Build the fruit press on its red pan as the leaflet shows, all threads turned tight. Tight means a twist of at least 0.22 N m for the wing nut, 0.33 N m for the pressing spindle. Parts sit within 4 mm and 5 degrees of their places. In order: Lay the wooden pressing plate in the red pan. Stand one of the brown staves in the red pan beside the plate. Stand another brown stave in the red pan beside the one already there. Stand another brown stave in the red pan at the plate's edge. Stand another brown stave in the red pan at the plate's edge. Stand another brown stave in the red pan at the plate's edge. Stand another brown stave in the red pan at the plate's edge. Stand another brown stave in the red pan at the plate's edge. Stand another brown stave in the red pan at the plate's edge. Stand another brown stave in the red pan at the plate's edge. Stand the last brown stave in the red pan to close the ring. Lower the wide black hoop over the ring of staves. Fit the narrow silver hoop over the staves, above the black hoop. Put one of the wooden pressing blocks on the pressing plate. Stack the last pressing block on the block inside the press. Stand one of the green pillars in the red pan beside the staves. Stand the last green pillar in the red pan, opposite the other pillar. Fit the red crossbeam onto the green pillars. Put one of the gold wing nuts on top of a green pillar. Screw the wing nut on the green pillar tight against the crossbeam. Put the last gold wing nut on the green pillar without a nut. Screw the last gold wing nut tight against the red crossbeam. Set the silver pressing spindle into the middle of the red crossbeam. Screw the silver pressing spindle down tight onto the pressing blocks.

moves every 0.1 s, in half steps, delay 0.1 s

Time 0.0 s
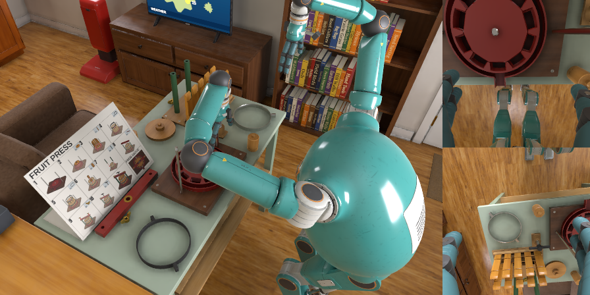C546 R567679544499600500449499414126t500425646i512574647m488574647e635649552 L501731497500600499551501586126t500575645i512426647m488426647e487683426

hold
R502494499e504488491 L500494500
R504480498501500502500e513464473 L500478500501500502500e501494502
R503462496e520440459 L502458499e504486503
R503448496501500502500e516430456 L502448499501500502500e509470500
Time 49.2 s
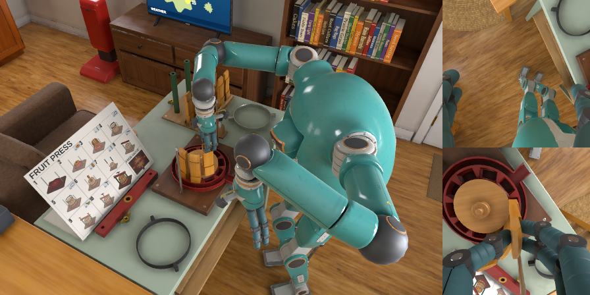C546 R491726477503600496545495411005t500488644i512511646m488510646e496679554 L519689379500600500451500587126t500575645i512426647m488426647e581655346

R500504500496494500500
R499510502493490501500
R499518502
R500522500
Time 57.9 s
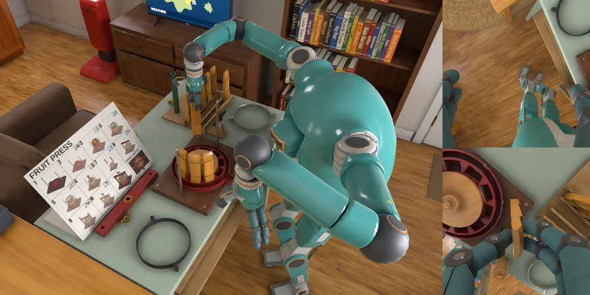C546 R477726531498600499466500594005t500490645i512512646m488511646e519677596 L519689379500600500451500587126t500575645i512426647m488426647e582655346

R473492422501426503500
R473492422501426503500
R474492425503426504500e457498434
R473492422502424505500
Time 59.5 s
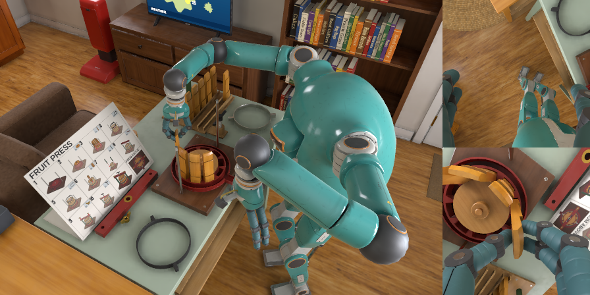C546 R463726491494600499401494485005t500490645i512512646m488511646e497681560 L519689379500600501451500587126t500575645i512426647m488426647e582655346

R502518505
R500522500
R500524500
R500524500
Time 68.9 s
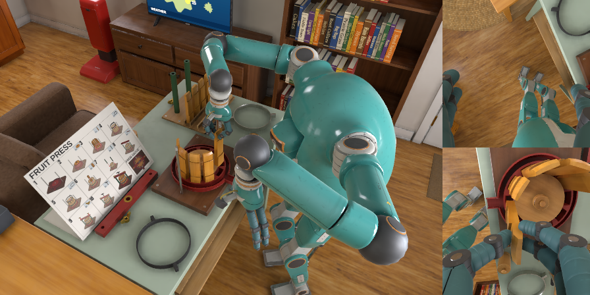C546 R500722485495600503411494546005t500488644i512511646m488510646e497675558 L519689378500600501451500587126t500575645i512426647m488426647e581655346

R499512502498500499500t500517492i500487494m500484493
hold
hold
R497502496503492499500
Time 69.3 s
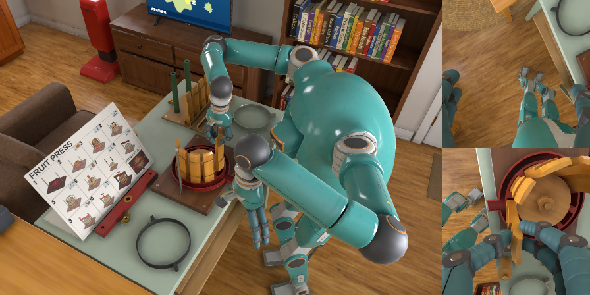C546 R500726485495600503411494546005t500488644i512511646m488510646e497678558 L519689379500600500451500587126t500575645i512426647m488426647e581655346

R494504495505486498500
R493506492507484499500
R493506492507486499500
R495512496504490500500
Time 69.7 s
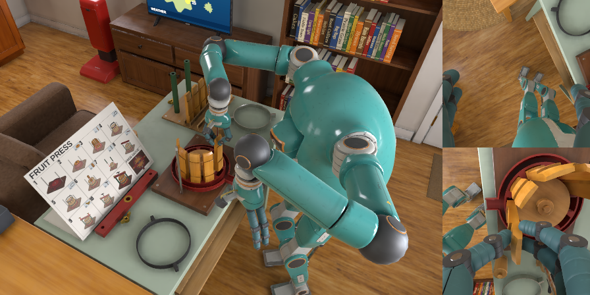C546 R499727484496600506408494538005t500488644i512511646m488510646e496678556 L519689379500600500451500587126t500575645i512426647m488426647e581655346

R498520499
R500524500
R500522500t500518491i500486493m500482492
R500522500t500521489i500484492m500480490
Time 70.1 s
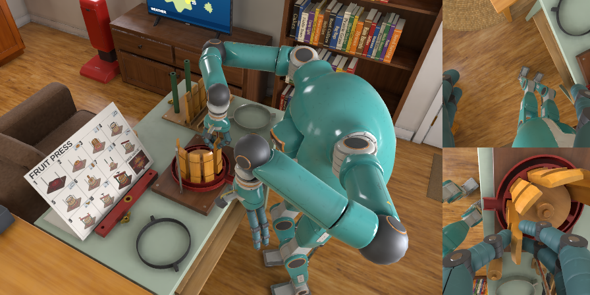C546 R498731484495600507406493534005t500488644i512511646m488510646e496680554 L519689379500600500451500587126t500575645i512426647m488426647e581655346

R500524500t500523487i500482491m500479489
R500524500t500524487i500481491m500478489
R500522500t500519490i500485493m500482491
R500512500t500517492i500487494m500484492
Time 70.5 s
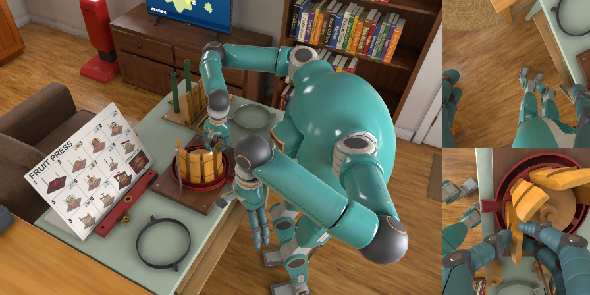C546 R499736484495600507406493534005t500488644i512511646m488509646e496683555 L519689379500600501451500587126t500575645i512426647m488426647e581655346

hold
R500500500
hold
Rt500513495i500490496m500488495
R500502500t500504499i500496499m500496499
Rt500499500i500501500m500501500
Rt500498500i500502500m500502500
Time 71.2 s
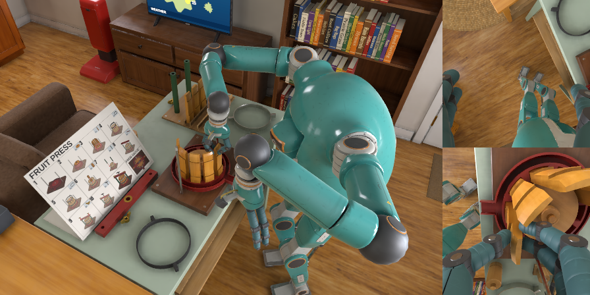C546 R498738484495600507406493534006t500487645i512511646m488510647e496684555 L519689379500600501451500587126t500575645i512426647m488426647e581655346

Rt500497500i500503500m500503500
Rt500496500i500504500m500504500
Rt500494500i500506500m500508500
R500500500t500496500
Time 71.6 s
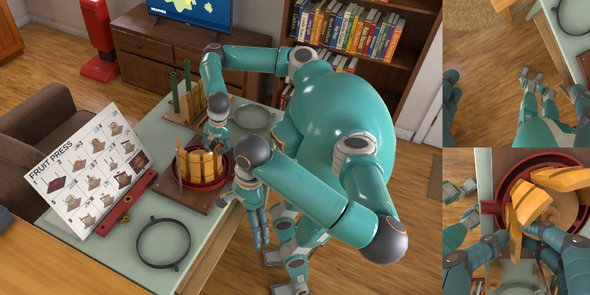C546 R498738484495600507406493534014t500483645i512515646m488514647e496684555 L519689379500600501451500587126t500575645i512426647m488426647e581655346

hold
R500492500t500494501i500506501m500507500
R500470500i500506501
R498446504t500495500i500505500
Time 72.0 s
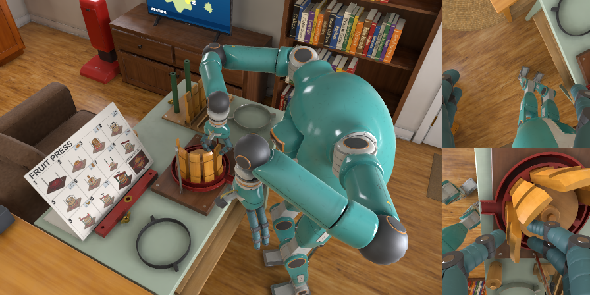C546 R499737484495600507406493534027t500477645i512521647m488522647e496684555 L519689379500600501451500587126t500575645i512426647m488426647e581655346

R494426513500502500500e506434514
R490428529498514499500i500501500e512428530
R483458548497542501500e519458552
R477490565496566503500
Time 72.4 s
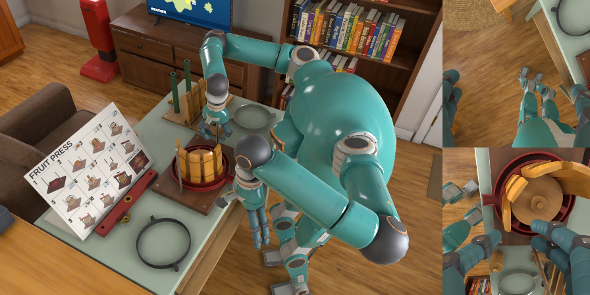C546 R497723488496600507410493542034t500474645i512525647m488525647e497672558 L519689379500600501451500587126t500575645i512426647m488426647e582655346

R473500569496574503500
R476508568496576500500
R475506566495576502500
R475506566496576503500
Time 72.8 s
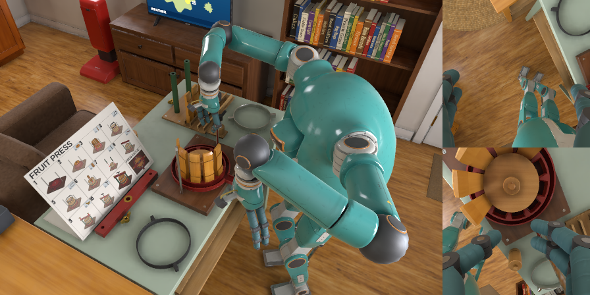C546 R491723503498600505446495584034t500474645i512525647m488525647e503671573 L519689379500600501451500587126t500575645i512426647m488426647e582655346

R476506568497576501500
R476506568497576501500
R474508567498576499500
R474508567498576499500
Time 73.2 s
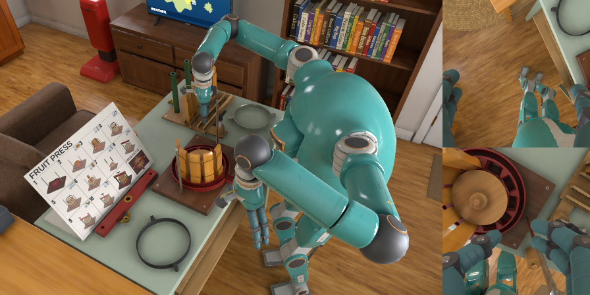C546 R486724518499600503501497600034t500474645i512525647m488525647e510670586 L519689379500600501451500587126t500575645i512426647m488426647e582655346

R476508568498576499500e539488544
R476506568499576502500
R475506566500576500500
R475506566498576499500
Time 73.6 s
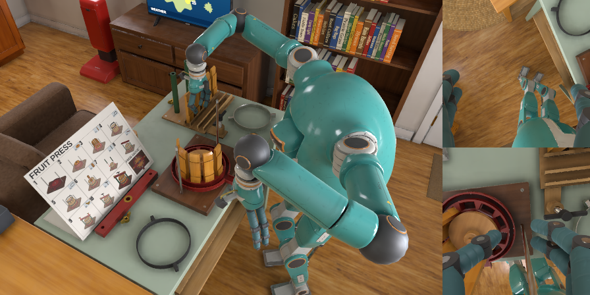C546 R480726533501600502556498583034t500474645i512525647m488525647e519669595 L519689379500600501451500587126t500575645i512426647m488426647e582655346

R474506567498576499500
R476506568501574498500
R476508568501576498500
R475508566499576497500
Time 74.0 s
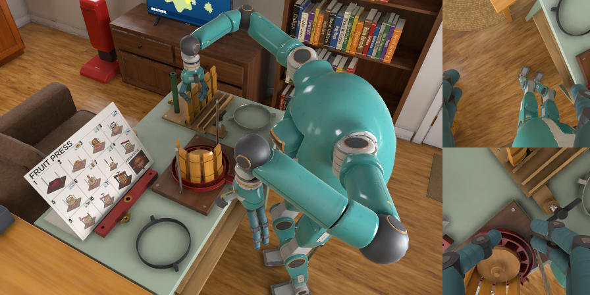C546 R475727547502600500592498539034t500474645i512525647m488525647e525668601 L519689379500600501451500587126t500575645i512426647m488426647e582655346

R474508567499576497500
R474508567502576496500
R476510566502574496500
R477514560501566498500
